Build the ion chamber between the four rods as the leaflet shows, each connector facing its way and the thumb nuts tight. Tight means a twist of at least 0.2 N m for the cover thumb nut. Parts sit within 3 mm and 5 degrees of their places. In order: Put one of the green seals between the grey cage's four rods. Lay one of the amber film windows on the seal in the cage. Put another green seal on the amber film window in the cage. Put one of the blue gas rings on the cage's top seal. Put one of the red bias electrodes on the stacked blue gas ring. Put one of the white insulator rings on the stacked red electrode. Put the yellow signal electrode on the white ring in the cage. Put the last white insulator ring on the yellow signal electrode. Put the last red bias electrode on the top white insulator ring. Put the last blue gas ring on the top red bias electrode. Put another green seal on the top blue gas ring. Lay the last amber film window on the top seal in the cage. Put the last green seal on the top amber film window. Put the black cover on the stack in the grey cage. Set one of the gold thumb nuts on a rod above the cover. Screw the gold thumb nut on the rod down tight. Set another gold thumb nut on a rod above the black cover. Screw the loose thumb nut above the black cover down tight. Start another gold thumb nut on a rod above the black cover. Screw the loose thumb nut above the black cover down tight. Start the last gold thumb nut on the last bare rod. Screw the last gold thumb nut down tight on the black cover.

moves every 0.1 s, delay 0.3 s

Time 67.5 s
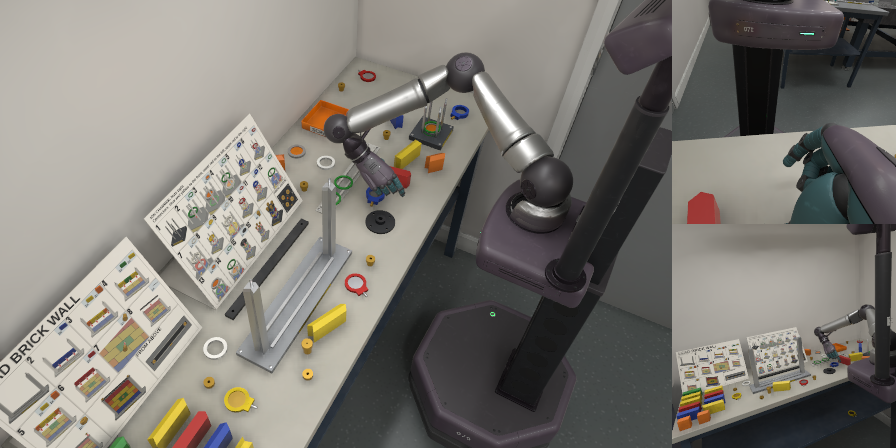C550 R538798537541587528556500417043t515507624i515586625m506543574r490541566l478539560e580723561

R482503507510478492500e460490454
R484505506509479494500e466494458
R487507505507481495500e474498466
R491507504505485497500e481498473
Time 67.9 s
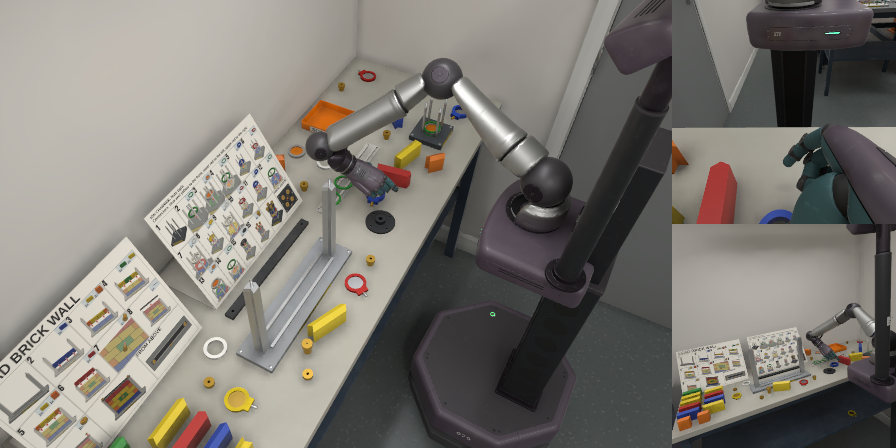C550 R531799540543578546574500432043t515507624i515586625m506543574r490541566l478539560e563717547

R495506503504490498500
hold
R501501500501497500500
R501500500
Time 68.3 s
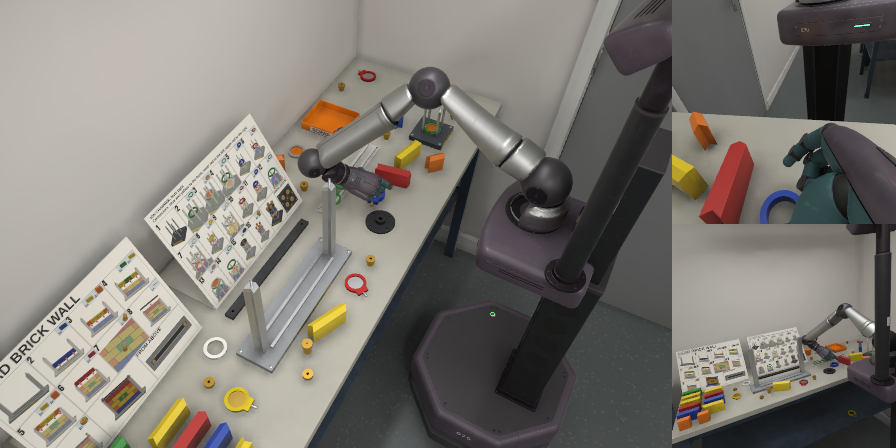C550 R527801543537572559585500448043t515507624i515586625m506543574r490541566l478539560e554716536

hold
hold
hold
hold
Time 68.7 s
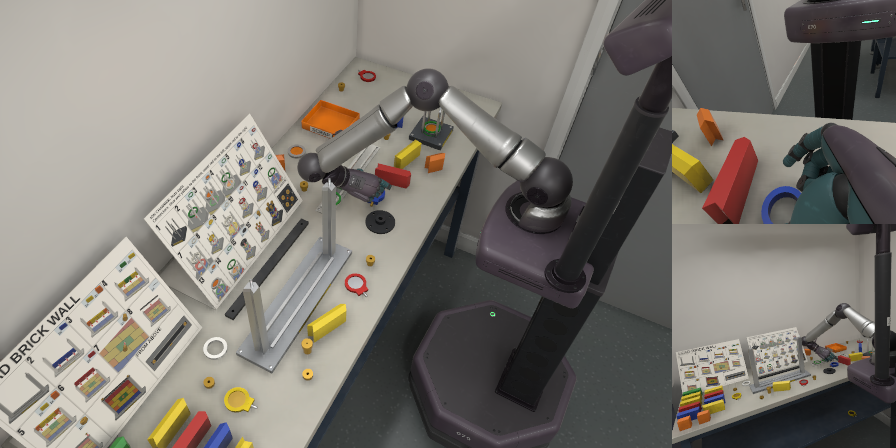C550 R526801543535571562587500451043t515507624i515586625m506543574r490541566l478539560e552715534

R502500500
hold
R502500501
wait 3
R502507500e496503496
R502515500e492504491
R502523500e490510491
R501525500
R501524501
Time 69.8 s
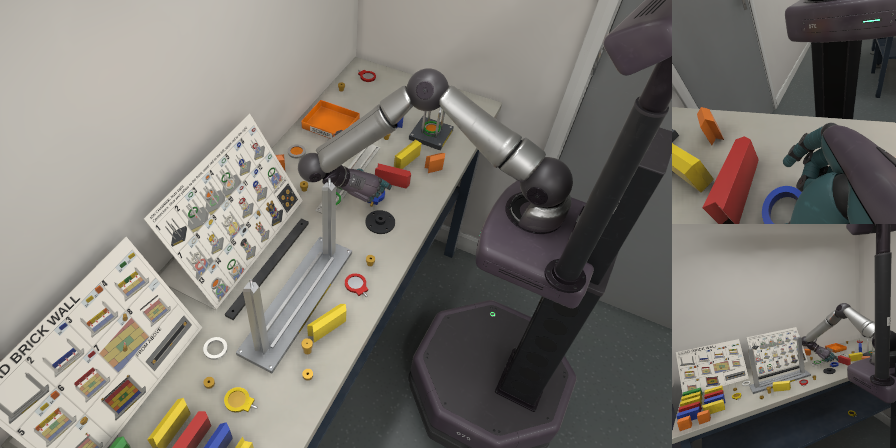C550 R527802543535571562587500451043t515507624i515586625m506543574r490541566l478539560e552715534

R501520501
hold
R501507500
hold
